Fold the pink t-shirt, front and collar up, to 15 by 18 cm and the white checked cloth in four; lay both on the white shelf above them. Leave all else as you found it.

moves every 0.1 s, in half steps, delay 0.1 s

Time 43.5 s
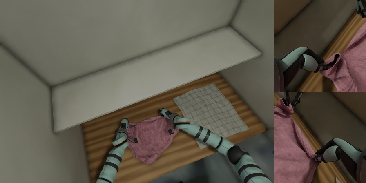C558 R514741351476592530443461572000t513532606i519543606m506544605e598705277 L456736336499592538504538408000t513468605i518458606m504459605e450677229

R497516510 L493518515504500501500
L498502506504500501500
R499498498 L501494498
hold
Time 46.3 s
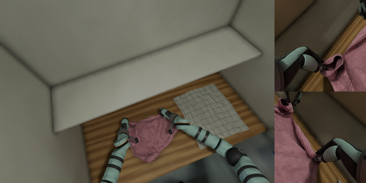C558 R515741351471589536444454569000t513532606i519543606m506544605e599708274 L458731334496589545507546411000t514467605i518457606m504459605e445686222

R508494488506500506500 L523492459508494500500
R508496486506500506500 L526496456508496500500
R509494484506500506500 L527498452510496501500
R508496486507500504500 L527498452510494501500
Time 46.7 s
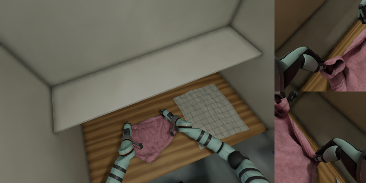C558 R516740349467585540447448567000t513532606i519543606m506544605e602712270 L463730325493586551510552415000t514467605i518457606m504459605e442696212

R508496486507500504500 L527498454508494500500
R508496486506500506500 L526500456508496500500
R508500486507500504500 L524508457508498500500e504532468
R508502488507500504500 L522514461508498500500
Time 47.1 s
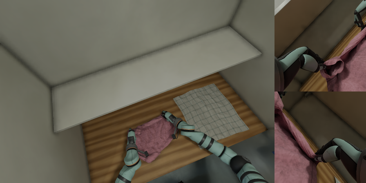C558 R518740346464582544449443564000t513532606i519543606m506544605e604715266 L468730316491582556513557419000t514467605i518457606m504459605e443705204

R508504488506500506500 L522520463508498502500
R508506486506500506500 L520526462508498502500
R508508488507500504500 L519530464508498500500
R507508490505500504500 L518532468506498500500
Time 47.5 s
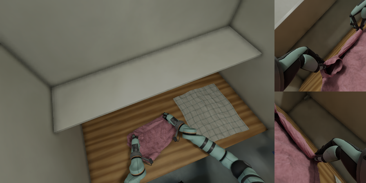C558 R520742344461578548451438561000t513532606i519543606m506544605e605719260 L473736308489578561514562423000t514467605i518457606m504459605e447713195

R505506491503500503500 L514526475504498501500
R504504493 L507514483
R501500496502500501500 L502506492502500501500
hold
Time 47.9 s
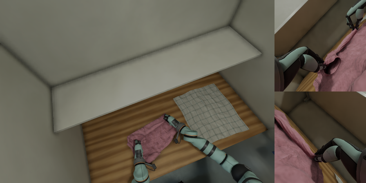C558 R521744343459577550452436560000t513532606i519543606m506544605e604720258 L475741303488577563514564425000t514467605i518457606m504459605e450716192

L501498498
hold
hold
R501494498t505538479i496476487m498489494 L501496498t504466481i497523488m501509495
Rt503522489i498489494m498497497 Lt502481491i499509495m500500498
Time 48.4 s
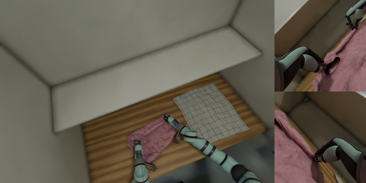C558 R521744343459576550452435559000t513532606i519543606m506544605e604720258 L475741303488576563514565425000t514467605i518457606m504460604e450717192

R501492498t501498498i499508500m498509500 L501494498t500504498i500491500m500488500
R499490498500502500500t500486499i500517500m498515500 Lt499515500i499483500m500481502
R499492498t500483499i499519499m498516500 Lt499519500i499482499m501484501
R501494498t500486500i499512499m499510500 L499496498t499514501i500489499m501488501
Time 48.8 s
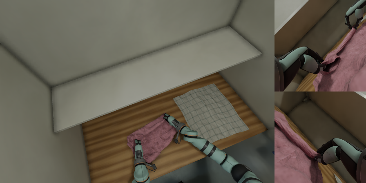C558 R521742343460576550453435560015t513526605i518554606m504555605e604720258 L475741303488576563514564425015t513474604i518446606m503447605e450717192

Rt500495500i499504500m499503501 Lt500505500m501495500
L501496498
Rm500499500 Li500501500
Ri500499500
R501494496 L501494498498500499500
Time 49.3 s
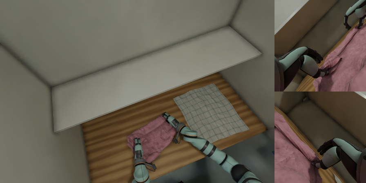C558 R521742343460576551453435560030t513518604i517561606m503560605e604720258 L475740303488576563514564425030t513482604i518439605m504439605e450716192

R505488491499500498500 L501488490e489492501
R511482485497498497500 L501480482496500499500
R522474477495494494500 L502472471490500497500
R530468469494488494500 L505466464486500498500
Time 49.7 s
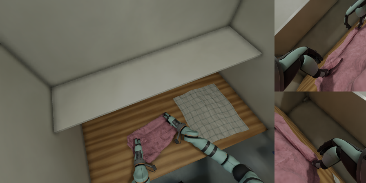C558 R522740340461578549451437560030t513518605i517561605m503560605e610718259 L475738301489578561515562423030t513482604i518440605m504439605e446715190

R537466469494484494500 L503464461484500497500
R540468472494482494500 L503464463482500497500
R544470474494480494500 L500466465480500496500
R549470477495478494500 L498468466482500497500
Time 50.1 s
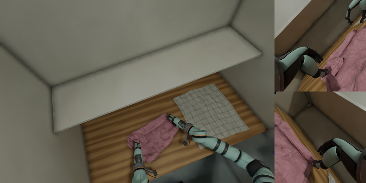C558 R531733334460582540441443557030t513518605i517561605m503560605e627707265 L476731292491586550516551416030t513482604i518440605m504439605e442712188

R552472480495478494500 L498468466482500497500e480484502
R554474481495478496500 L498470466482500497500
R555476485495480496500 L494474471482500497500
R553478489495482494500 L493478475484500497500
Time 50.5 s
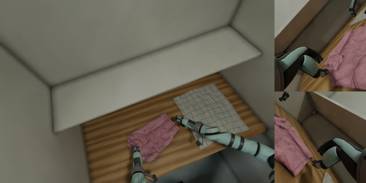C558 R542728329457585531430447548030t513518605i517561605m503560605e641686270 L476725285493592538517539409030t513482604i518440605m504439605e438709188

R542484492495486496500 L493484481488500498500
R529490494497490497500 L495490488492500500500
R516492496 L498494493
L499496496498500499500
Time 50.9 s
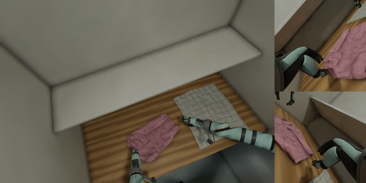C558 R551726328457587525424450543030t513518605i517561605m503560605e645672272 L475722281494595530517531407030t513482604i518440605m504439605e437708189

R499496498
hold
hold
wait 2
R497496495 L497498497
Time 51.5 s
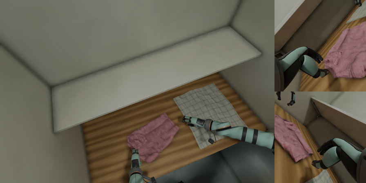C558 R551726328457587525424450543030t513518605i517561605m503560605e645672272 L475722281495595530517530406030t513482604i518440605m504439605e437708189

hold
hold
hold
R501502496501498504500 L506502495502500501500
R501508496502494507500 L511506491506500500500
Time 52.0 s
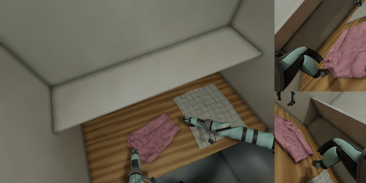C558 R551726328456587525424450542030t513518605i517561605m503560605e645673272 L475722281494595530517530406030t513482604i518440605m504439605e437708188

R504514495505490510500 L519512487510502501500
R504520495506486514500 L524518484510502503500
R504524493505484516500 L528522483512502502500
R504524495507484517500 L527522485512502502500
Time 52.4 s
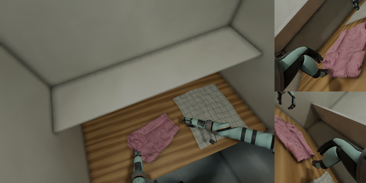C558 R551730327446581523426442534030t513518605i517561605m503560605e644674273 L479726279494593536516537408030t513482604i518440605m504439605e440713184

R504522495507486517500 L526522483512502502500
R504522495505486516500 L526522483512502502500
R504522493506486514500 L526522483512502502500e512512483
R504520495506486514500 L523520486510502501500
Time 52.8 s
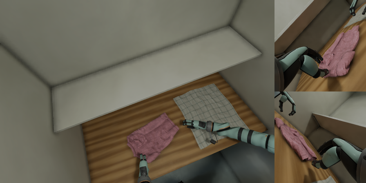C558 R552736326434572520431431523030t513518605i517561605m503560605e640680274 L485731276493589545514546412030t513482604i518440605m504439605e444717179

R502514494505490512500 L516514488508502502500
R499508496502494507500 L511508493
L504504495502500501500
R499498498
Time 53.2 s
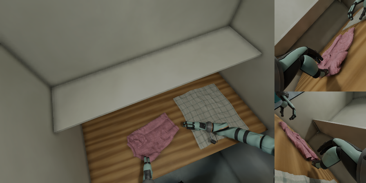C558 R552739326427567517435425516030t513518605i517561605m503560605e638683274 L489735274492587549513550414030t513482604i518440605m504439605e445718177

hold
hold
R495492494499502496500t500502500i500498500m500498500 L500496500498498499500t500503500i500497500m500497500
R488488490497504491500t500505499i500496499 L502496501494496498500
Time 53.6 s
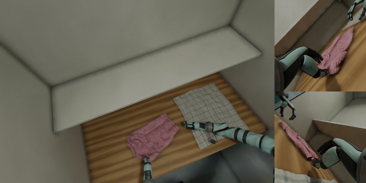C558 R552739325429568517434426517029t513518605i517560605m503560605e638683274 L489735274492587549513549414031t513483604i518439605m504439605e446718177

R482484484495508484500t500502500i500498500 L505496504490492497500
R477480478494512477500 L504498507487490496500
R472480475492514477500 L504498507485488495500
R470484474492514477500 L505498506485488495500
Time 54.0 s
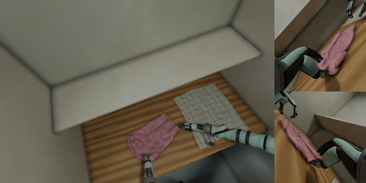C558 R547736322441579519426438526025t513520604i517558605m503558605e641678274 L490735276492591540521540411036t513485604i518437605m504437605e451721181

R470488476493514475500 L505500506485488495500
R469490478492512477500 L506500508485488495500
R467492477491512476500 L504500507485490495500
R465496479491514476500 L505500506487490496500
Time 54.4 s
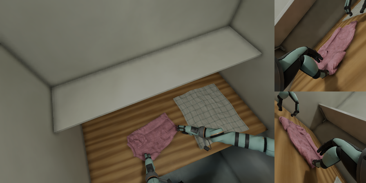C558 R541735317459589518419455538026t513520604i517558605m503558605e640681273 L491736277492596527530528409036t513485604i518437605m504437605e459723186

R461498478490514478500 L505500506487488496500
R458500475488514478500e460520521 L505500506487488496500e530500526
R457502476488514478500 L505502506487488494500e517494528
R457506476488512478500 L502504507487488494500e508490530
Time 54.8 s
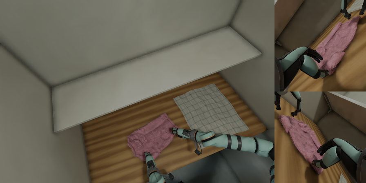C558 R532736312476596513418473550026t513520604i517558605m503558605e632686277 L492737279494598516539517410036t513485604i518437605m504437605e465723192

R460510480488512478500 L503506505487490494500e504490528
R466514481488514478500 L503508503487490494500e502488528
R475520486487514479500 L501518502487490494500e497488524
R482528490489510482500 L500526500487490494500e492488519
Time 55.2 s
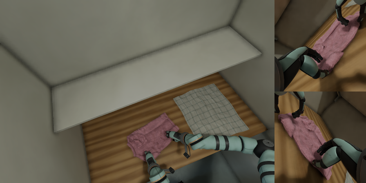C558 R525740308493600505420492560026t513520604i517558605m503558605e620690282 L493740280498600506547506412036t513485604i518437605m504437605e466721197

R489528495491508487500 L498528499491492495500e495494511
R496524499494506492500 L498524499495494496500e499498504
R498512499 L499514498
R501502498
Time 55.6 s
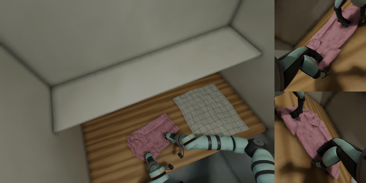C558 R524746308500600500423500564025t513520604i517558605m503558605e615692282 L493746280500600501551500414036t513485604i518437605m504436605e465720198

hold
hold
hold
R499500498
R499502498 L501500498
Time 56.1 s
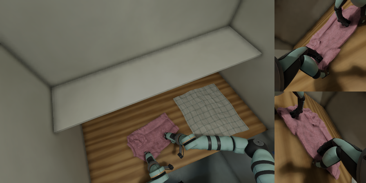C558 R524746308500600500423500563026t513520604i517558605m503558605e615693282 L493746280500600501551500414036t513485604i518437605m504437605e465720198

R501502498
R501502498
R499502498 L499498498
R499504498 L499500498
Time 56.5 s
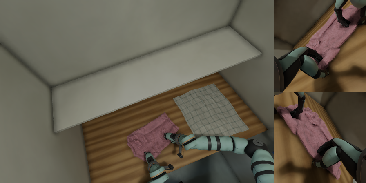C558 R524747308500600500423500563025t513520604i517558605m503558605e615693282 L493746280500600501551500414036t513485604i518437605m504437605e465720198

R501504498i501501500m500501500
L499500498
hold
Rm500501501
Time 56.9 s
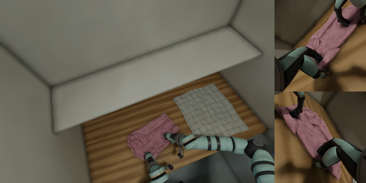C558 R524747308499600501423499563025t513520605i518558605m503558605e615693282 L493747280500600501551500414036t513485604i518437605m504437605e465721198

Li500499501
hold
Rt500503500i500499501m500499501 Lt500497500i500502500m500502500
Rt500505500i500496500m500496500 Lt500495500i500505500m500504500
Rt500505500i500496500m500495500 Li500505500m500504500
Rt500505500i500495500m500495500 Lt500496500i500505500m500504500
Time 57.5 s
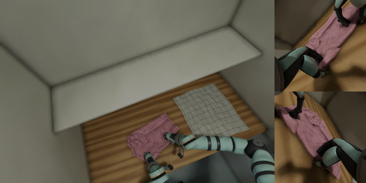C558 R524747308499600501423499563017t513525605i518555605m503554605e615693282 L493747280500600501551501414028t513481604i518440605m504440605e465721198

R501504496t500504500i500495500m500496500 L501498498t500497500i500505500m500504500
Rt500504500i500495500m500496500 L501500498t500497500i500505500m500504500
Rt500504500i500495500m500495500 Lt500497500i500506500m500504500
Rt500505500i500495500 L501500498t500497500i500506499m499504500
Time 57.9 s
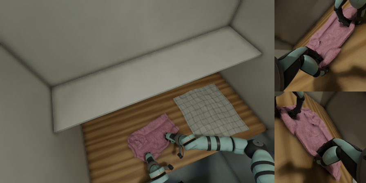C558 R524747308499600501423499563007t513529605i518550605m503549605e615693282 L493747280500600501551501414020t513478604i518446606m504445605e465721198

Rt500505500i500495500m500496500 L501502498t500497500i500506499m499504500
Rt500505500i500495500m500495500 Lt500496500i500505500m500504500
Rt500505500i500494500 Lm500504500
R503504497t499506500i500499500m500495500 Lt500496500i500504500m500504500
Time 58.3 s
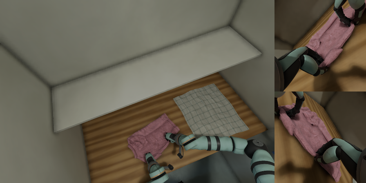C558 R524747308499600501423499563002t513532605i518546606m503546606e615693282 L493747280500600501551501414012t513474604i518450606m503449605e465720198

Rt500507499i500500499m500494500 Lt500496500i500506499m500504500
R501504498i500496499m500498499 L501500498498500499500t500496500i500506500m500504500
Rt501521493i499486495m501494497 Lt500496500i500505500m500504500
Rt503534484i498478489m501490494 Lt500495500i500506499m500504500
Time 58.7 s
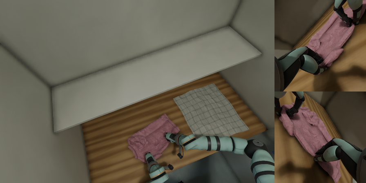C558 R524747308500600501423499563000t513532606i518544606m503544606e615693282 L493747280500600500551500414005t513472605i518455606m503454605e465721198

R502502499t505542476i496473484m501487492 L501502498t500494500i500507498m500505500
Ri496473485 Lt500493500i500505499m500505500
Lt500497499i499501500m500505500
L499500498t500489497i499505498m500503499
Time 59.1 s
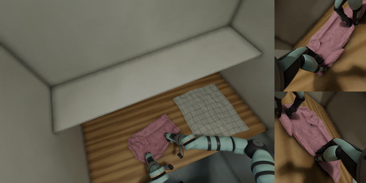C558 R524747308500600500423499563000t513533606i518544606m504544605e615693282 L493747280500600500551500414002t513472606i518456606m503458606e465721198

R501504498m501487493 Lt502474490i498516493m501508496
Lt504463481i497523488m501511493
Lt505460477i497526485m501513492
hold
Rt506540477
L501502498
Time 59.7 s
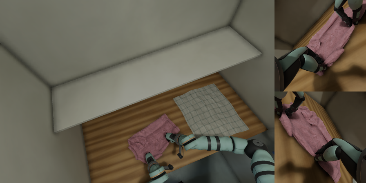C558 R524747308500600500423499563000t512533606i518544606m502544605e615693282 L493747280500600500551500414000t513470606i518456606m504458606e465721198

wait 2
R502498499499500498500 L500492500498500499500e494496506
R501492498497502495500 L500480500496502499500e492490512
R500484500495504494500 L497466503495502496500e490484520
R498478499495504494500 L494458505493500496500e487478528
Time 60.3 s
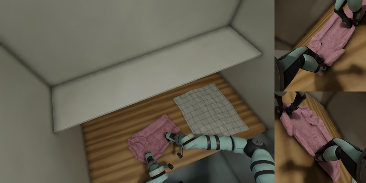C558 R524746308502600498424503564000t512534606i518544606m502544605e614692283 L493743280502600498550497414000t513470606i518456606m504458606e464719201

R498480499494504492500 L494464506491500495500e489478530
R498482501493504489500 L493472508491500495500e493480529
R494488505491504489500 L490480514489500495500e493478529
R491490508489506488500 L486484519488500492500e490472533
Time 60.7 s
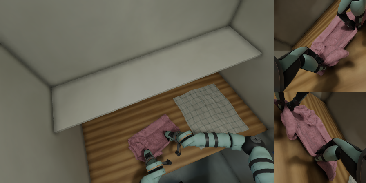C558 R523743309509599492426512566000t512534606i518544606m502544605e610689286 L491737283506599490550489414000t513470606i518457606m504458606e462714207

R491490508489506488500 L485486523486500492500e483466535
R491492508489504488500 L482488524486500492500e479462535
R493496508491504489500 L482494524488500492500e482462532
R493498508491506489500 L483498522488500492500e487466528
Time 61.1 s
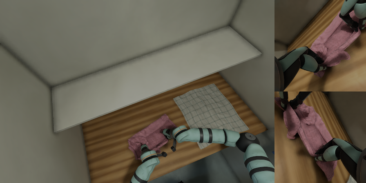C558 R522742311518597483431524568000t512534606i518544606m502544605e604686289 L488736288512597479549476416000t513470606i518457606m504458606e458706214

R491500508489506488500 L483504520488500492500e496474526
R491502510489504488500 L483510520488500492500
R491506510490504491500 L485514523488500492500
R493506510490504491500 L485516521488500492500
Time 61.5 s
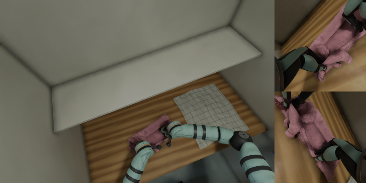C558 R520743313525593474436536568000t511534606i519543606m502544606e596685290 L485738293518593469547464419000t513470606i518457606m504458606e459701220

R494506506494502494500 L488514513491500495500
R495502503497502497500 L494508506497500497500
R499500498499502498500 L498502501
R501498496
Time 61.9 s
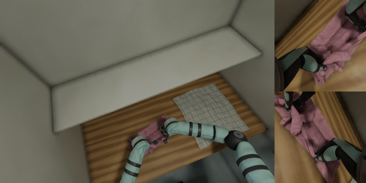C558 R519744314528591470438541567000t511534606i519543606m502544606e593685290 L483741296521591465546459421000t513470606i518457606m504458606e460699222

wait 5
R501498498
hold
R501496498
R501496498
hold
Rt506537480i496477487m502489493 Lt504463480i497523487m500511493
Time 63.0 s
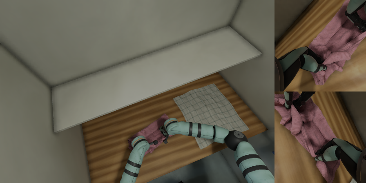C558 R520744314528591470438541567000t511534606i519543606m502544606e593685290 L483741296520592465546460421000t513470606i518457606m504458605e460699222

R498496499t504520491i498491496m501498497 L498496499t502478490i499510495m500501497
R497494503t502497498i499507499m501509499 L497494503498500499500t500500498i500493499m499488500
R494492505t502487499i499514500m501513500 L496494505t499509499i499485500m499488500
R494494505t502485499i500516499m501512500 L496494505t499512499i499485499m499486500
R495494503i500510500 L497494503i499490500m500492500
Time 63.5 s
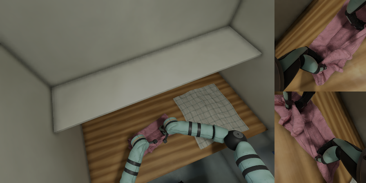C558 R519744316528591470438541567013t513528604i518552606m503554605e591684291 L482741297521591464546459421013t513473604i518447605m503447605e460698223

Rt500495500i500503500m500502500 Lt500504500i500497500m500497500
Rt500499500i500499500 Li500501500
hold
Lt500499500
hold
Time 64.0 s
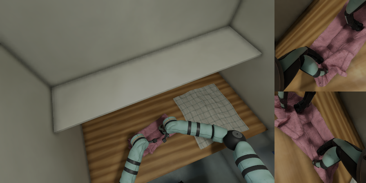C558 R518743316528591470438541567025t513520604i518558605m503558605e591684291 L482740297521591464546459421024t513479604i518442605m503442605e460698223

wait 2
R494488506503498505500 L493486510505502504500
R487478515508494509500 L486474519511504505500
R490470520510488514500 L484466510513510506500
R497466522513482519500 L488462498517514507500
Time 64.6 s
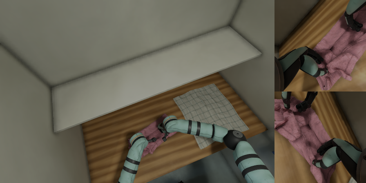C558 R516740320523594476433534566025t513521604i518558605m503558605e592683291 L479736301516594470544466417024t513479604i518443605m503442605e458696224

R509464524515478519500 L489464488517516507500
R520466523513476519500 L489468482515518507500
R528470523513476519500 L487472479515518505500
R532474524513478519500 L486476479513518504500
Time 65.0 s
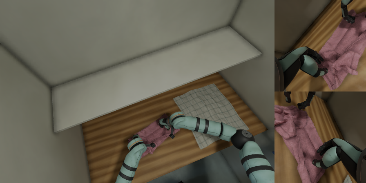C558 R520733326512599490418516555025t513521604i518558605m503558605e602683290 L476729298508598480534479408024t513479604i518443605m503442605e452698218

R535478523511478518500 L488478478513518506500
R535484523511476518500 L489482476515518507500
R533488521511476520500 L491484476516518503500
R532490518509476519500 L493488475514516502500
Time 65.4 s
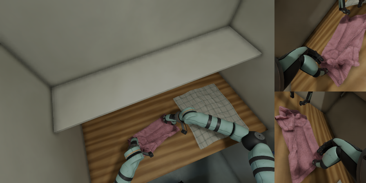C558 R527730332498600499408499540025t513521604i518558605m503558605e613684288 L474726294502600491521491403024t513479604i518443605m503442605e445701211

R530494518505476518500 L494490473514514502500
R530496518505476518500 L495490469515516500500
R528496517504474520500 L498492466515516500500
R530494518504474520500 L500492465516516501500
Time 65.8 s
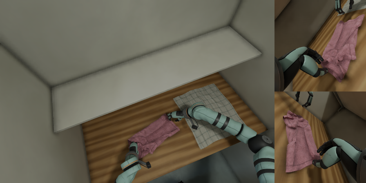C558 R534729337481598501404481519025t513521604i518558605m503558605e618686285 L473724287500600504508504400024t513479604i518443605m503442605e440704201

R531496516505476518500 L502494465514514502500
R528498513505478516500 L502496465512512502500
R520496510504482514500 L502496473510510501500
R511498503503488509500 L501498482506508500500
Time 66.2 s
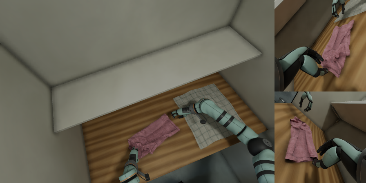C558 R539729340470595500405470505025t513521604i518558605m503558605e617690283 L473723281500599513500513401024t513479604i518443605m503442605e437706192

R506498500 L501498490
hold
hold
hold
L505500497504496501500t500503500i500497500m500497500
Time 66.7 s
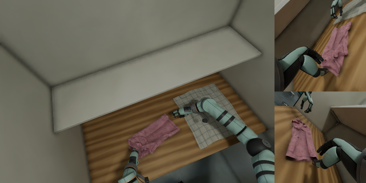C558 R539729340469595500405469503025t513521604i518558605m503558605e617691283 L474723281500599514498514401024t513479604i518443605m503442605e436706191

L512502495508492502500
L523506494510488501500
L530508492514484502500
L531510493516482503500
